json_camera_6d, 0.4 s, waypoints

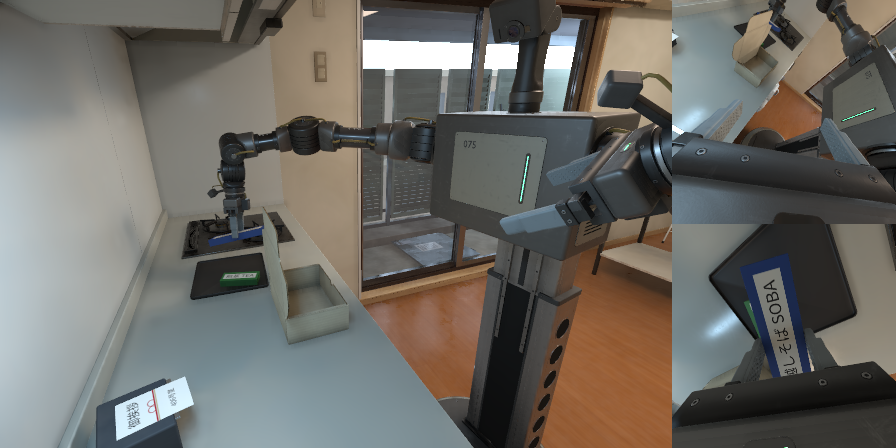R -333 28 1120, 2 98 20, 1 -20 98, 54. L 252 -31 412, -37 21 91, 73 -54 42, 110. Base. Camera 557, -3 -94 -35
{"right": {"position": [-0.333, 0.028, 1.120], "rotation": [-1.000, 0.019, 0.019, 0.015, -0.202, 0.979], "gripper": 0.054}, "left": {"position": [0.252, -0.031, 0.412], "rotation": [-0.572, -0.819, -0.046, 0.733, -0.536, 0.419], "gripper": 0.110}, "base": [0.000, 0.000, 0.000]}

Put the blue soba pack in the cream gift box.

{"right": {"position": [-0.206, -0.035, 1.054], "rotation": [-0.893, 0.032, 0.450, 0.443, -0.124, 0.888], "gripper": 0.052}, "left": {"position": [0.254, -0.032, 0.412], "rotation": [-0.571, -0.820, -0.046, 0.733, -0.534, 0.420], "gripper": 0.110}, "base": [0.000, 0.000, 0.000]}
